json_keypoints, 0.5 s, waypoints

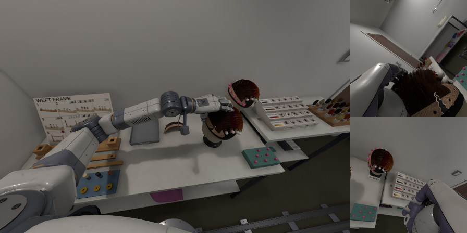R 456 -426 574, 0 0 -100, 100 0 0, 0, tips 21 44 81, 17 48 125, 6 44 75, -10 40 66, -22 39 59. L 530 -72 308, 44 -47 -77, -15 80 -58, 96, tips 15 14 122, 21 -110 122, 4 -107 124, -12 -106 121, -28 -101 104. Base. Head 13 44. Camera 130 19 657, 70 17 -70, 23 -97 0
{"right": {"points": [456.2, -426.4, 694.3, 446.1, -426.5, 574.3, 466.1, -426.4, 574.2], "thumb": [21.0, 43.8, 80.6], "index": [17.1, 48.1, 124.6], "middle": [5.7, 43.5, 74.7], "ring": [-9.9, 40.5, 66.1], "little": [-22.0, 39.0, 59.4]}, "left": {"points": [477.8, -15.5, 400.3, 521.6, -25.1, 274.8, 539.1, -118.3, 341.7], "thumb": [15.1, 14.2, 121.8], "index": [21.1, -109.8, 122.3], "middle": [3.9, -106.8, 124.3], "ring": [-12.4, -106.4, 121.2], "little": [-28.4, -101.1, 104.0]}, "base": [0.0, 0.0, 0.000], "head": [0.233, 0.769]}

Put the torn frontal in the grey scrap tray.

{"right": {"points": [456.1, -426.5, 694.2, 446.0, -426.6, 574.3, 466.0, -426.5, 574.2], "thumb": [20.9, 43.8, 80.6], "index": [17.2, 48.0, 124.6], "middle": [5.7, 43.3, 74.9], "ring": [-10.0, 40.5, 66.0], "little": [-21.9, 39.1, 59.3]}, "left": {"points": [466.1, 10.7, 418.8, 505.5, 5.9, 292.3, 528.2, -86.4, 353.2], "thumb": [13.5, 9.0, 122.7], "index": [20.9, -102.9, 124.4], "middle": [3.9, -105.7, 124.6], "ring": [-12.2, -103.3, 121.8]}}
